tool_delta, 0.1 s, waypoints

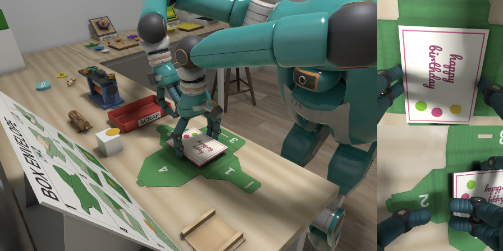R -64 375 659, 16 97 -20, 62 -25 -74, 19, tips 0 -19 129, 12 17 131, -12 17 131. L -7 408 574, -1 100 1, -78 0 -63, 91, tips 0 56 146, 12 -52 147, -12 -52 147. Base. Camera 436, -4 53 85, 100 7 0

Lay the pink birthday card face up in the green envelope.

R499500501500500499499t500500499i500499500m500499500 L500500506500500500485t500488500i500509500m500509500 B500500500
